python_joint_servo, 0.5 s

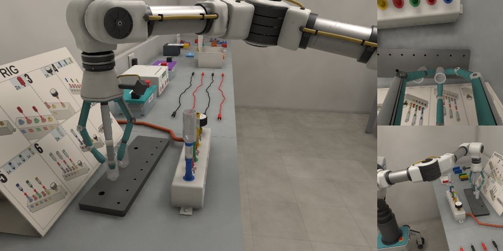R joints 113 20 -96 70 100 -91 -9, 755 -94 67, 0 0 -100, 51 86 0, 27, tips 0 -20 199, 17 10 200, -18 10 199. Torso joints 196. Camera 486 400 393, 17 -89 -41, -98 -19 1
arm.servo_j([1.967, 0.343, -1.682, 1.229, 1.749, -1.590, -0.154])
arm.gripper.move(0.027)
arm.move_thumb(0.000, -0.020, 0.199)
arm.move_index(0.017, 0.010, 0.200)
arm.move_middle(-0.018, 0.010, 0.199)
torso.move(0.196)

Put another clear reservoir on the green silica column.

arm.servo_j([2.048, 0.369, -1.671, 1.273, 1.806, -1.646, -0.133])
arm.gripper.move(0.005)
arm.move_thumb(0.000, -0.005, 0.195)
arm.move_index(-0.002, -0.001, 0.193)
arm.move_middle(0.001, -0.001, 0.193)
